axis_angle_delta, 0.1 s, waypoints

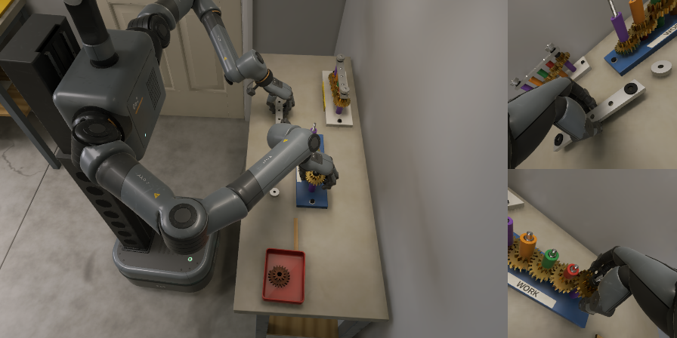R 614 -68 93, 0 0 -100, 100 6 0, 49, tips 17 13 124, 27 80 125, 6 78 125, -15 72 121. L 485 255 26, 0 0 -100, -100 -7 0, 20, tips 17 -27 123, 25 -64 125, 6 -64 124, -14 -65 121. Base. Camera 504 -673 981, -7 57 -82, 99 12 0

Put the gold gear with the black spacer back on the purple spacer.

right position: -0.1 0.1 -0.3; rotation: 0.00 0.01 1.00 1.7; gripper: 3.5; thumb: 0.5 3.3 -0.7; index: -0.2 -2.2 -0.4; middle: 0.0 -1.1 -0.2; ring: 0.0 0.1 0.0
left position: -0.1 0.0 0.1; rotation: 0.57 -0.82 -0.03 0.3; gripper: 0.6; thumb: 0.3 -2.8 -0.9; index: -0.1 1.6 -0.6; middle: 0.0 0.9 -0.4; ring: -0.2 0.3 -0.1
base: 0.0 0.0 0.0
